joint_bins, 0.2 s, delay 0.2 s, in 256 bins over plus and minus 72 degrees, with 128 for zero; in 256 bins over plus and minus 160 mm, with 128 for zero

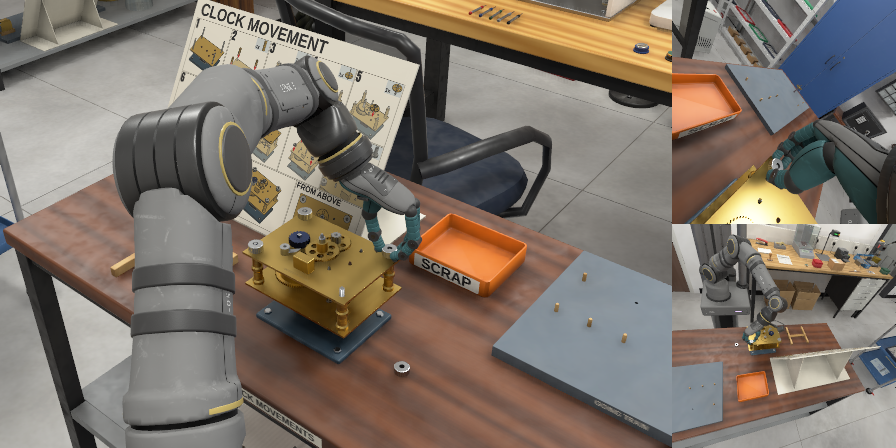R joints -48 38 -24 76 -21 80 110, 505 152 120, 0 0 -100, 21 -98 0, 11, tips 13 26 104, 20 50 105, 5 49 105. Torso joints 530. Base. Camera -143 -296 702, 63 52 -57, 63 -78 -1

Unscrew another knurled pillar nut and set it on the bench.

134 115 132 145 122 100 99 0 128 129 128 127 127 128 128 128 128 128 128 128 128
